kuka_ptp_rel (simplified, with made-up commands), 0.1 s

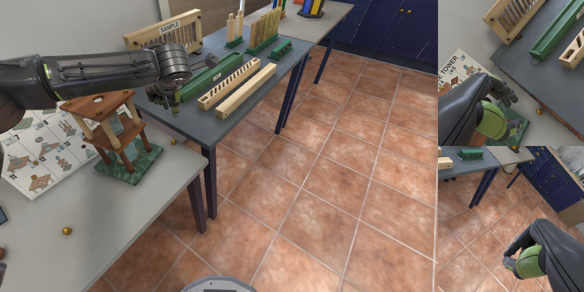R joints 89 64 -49 82 -118 98 -154, 522 -481 1094, -1 0 -100, 94 -35 -1, 0, tips 14 41 123, 18 52 126, 7 44 68, -10 41 61, -22 40 55. L joints 99 29 -99 94 57 -92 100, 576 153 925, 5 4 -100, -82 -57 -7, 27, tips 15 -26 124, 24 -68 126, 7 -68 125, -10 -40 66, -21 -39 60. Torso joints 337. Base. Camera 101 0 1303, 66 2 -75, 2 -100 0

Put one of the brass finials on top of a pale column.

L: PTP_REL {A1 -1.08, A2 -1.69, A3 -0.13, A4 -2.69, A5 -0.15, A6 -1.55, A7 2.79}
L: GRIP(26.9)
